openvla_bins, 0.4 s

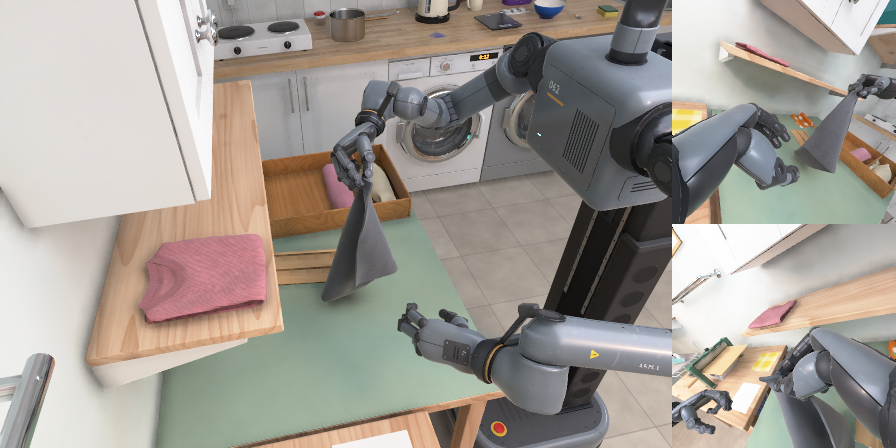R 49 -82 928, 25 91 -33, -96 21 -17, 0, tips 16 36 124, 24 51 125, 6 49 126, -14 43 56. L 163 159 826, -5 -18 98, 100 7 6, 38, tips 17 -19 124, 26 -74 125, 6 -74 124, -13 -40 67. Base. Camera 1699, -5 -77 -64

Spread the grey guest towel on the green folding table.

128 128 128 128 128 128 0 128 128 128 128 128 128 128 128 128 128 128 128 128 128 128 128 128 128 103 128 128 128 128 128 128 128 128 128 128 128 128 128 128 128
